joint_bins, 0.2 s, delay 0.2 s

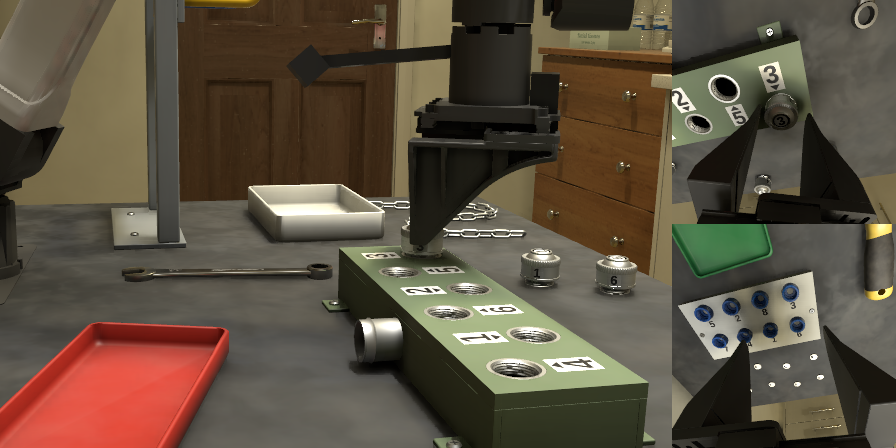R joints 1 25 75 80 89 -2, 397 -296 117, 0 1 -100, -4 100 1, 75. L joints 20 30 79 70 90 -2, 402 176 64, 1 0 -100, 38 93 0, 45. Camera 216 -499 206, 17 96 -20, 99 -17 2

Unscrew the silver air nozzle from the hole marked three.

128 128 128 128 128 128 255 135 122 141 124 128 50 152
